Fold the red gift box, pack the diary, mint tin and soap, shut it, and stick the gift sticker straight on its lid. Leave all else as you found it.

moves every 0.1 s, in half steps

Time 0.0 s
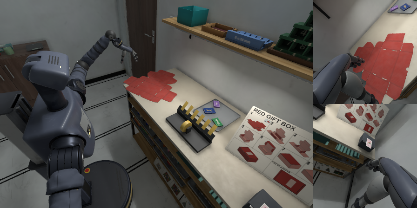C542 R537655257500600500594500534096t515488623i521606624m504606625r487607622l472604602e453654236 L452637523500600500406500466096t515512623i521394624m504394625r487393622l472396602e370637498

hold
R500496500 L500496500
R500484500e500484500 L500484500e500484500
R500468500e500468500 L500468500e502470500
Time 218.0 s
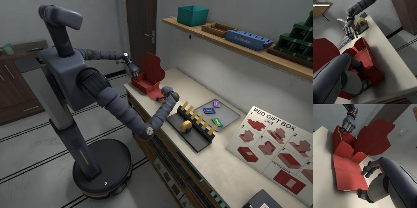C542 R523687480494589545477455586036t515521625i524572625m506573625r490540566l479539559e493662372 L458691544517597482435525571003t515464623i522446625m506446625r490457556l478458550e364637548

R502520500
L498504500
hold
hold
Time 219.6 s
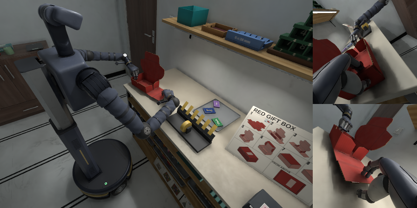C542 R523695484489585552482447583036t515521625i524572625m506573625r490540566l479539559e489667377 L457692545523594475437534569003t515464623i522445625m506445625r490457556l478458550e363639547

L498512500500500500500
Li498517492m498519488
R500500502
R495496507
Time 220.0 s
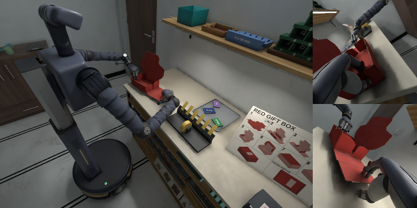C542 R523695484488585552482447583036t515521625i524572625m506573625r490540566l479539559e489668378 L458692545524594475437535569003t516464623i526446625m507446625r490457556l478458550e363639547

R488490512e506494497 Lt503469485i494515493
R482486517e508494499
R485484518e504498501 L498512498500500502500
R487482518 L500512498505500505500i497518492m497520488
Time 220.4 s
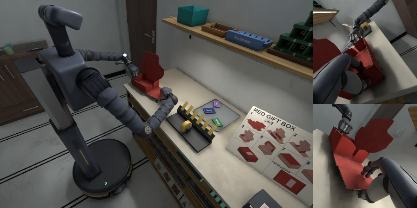C542 R520692487489585552482447583036t514521625i524572625m506573625r490540566l479539559e490667378 L457692545523594475437534569003t515463623i522445625m507445625r490457556l478458550e363639547

R486478516 L502514498509500509500
R486474516 L504516497512500512500
R483472521498498500500t503504499 L502516500512500514500
R476462532494486499500t504504499 L502518500512500514500
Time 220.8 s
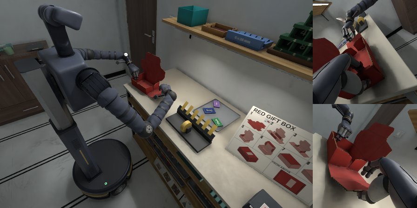C542 R517686490488585551480448583037t514520624i524572625m506573625r490540566l479539559e491666378 L458692544515597484434522572003t515464623i521445625m506446624r490457556l478458550e364636548

R466452543490474498500t504504499 L502520500512500512500
R461448548487474496500 L502520500507500509500
R459452551485478496500t501502500
R455458553485482494500 Lt505467484i499517492m499515493
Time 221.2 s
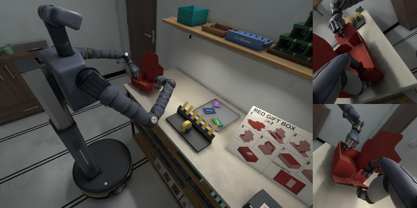C542 R509676498483589541465455582036t516522624i524572625m506573625r490540566l479539559e498660390 L457692544511599488434516573003t515465623i521447625m506447623r490457556l478458550e365634549

R452466556487484494500
R448474558487484494500
R448484560487484494500t501503500
R449494562487486494500
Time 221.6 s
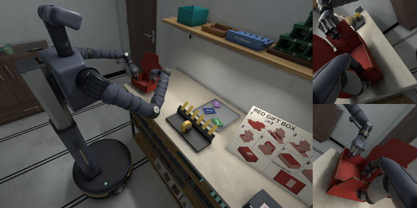C542 R497670511483594529452467581039t515518624i524572625m506573625r490540566l479539559e501656404 L457692544511599488434516573003t513465623i517447625m503447624r490457556l478458550e365634549

R447504563487490494500t501506500
R449516562489496494500t502508500l500501500
R455524553491500495500t503514499
R486506516500502502500t507524499
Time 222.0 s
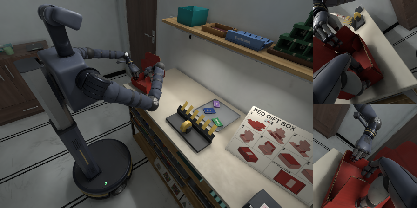C542 R489672520488597520448476582058t509499624i524572625m506573625r490541567l479540559e499653418 L458692544511599488434516573003t513465623i517447625m503447624r490457556l478458550e365634549

R523482476509502509500t509534499
R553478448514506510500t507524497l500499500
R564484438514508510500t504514497
R565496436513512508500
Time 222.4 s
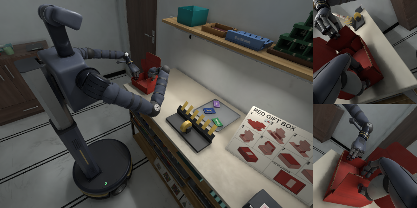C542 R498668510483594530453466581023t519534622i524572625m506573625r490540566l479539559e501654407 L458692544511599488434516573003t513465623i517446625m503447624r490457556l478458550e365635549

R564504438513514508500t500501500
R562510440511514508500t499496501
R559512445509514507500t498492502
R539510466507508503500t497489502
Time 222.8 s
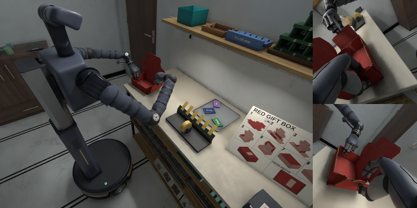C542 R510669497483590539463457582028t517529623i524572625m506573625r490540566l479539559e501657392 L458692544511599488434516573003t513465623i517446625m503447624r490457556l478458550e365635548

Rt497491501
R503502504
Rt499497500
hold
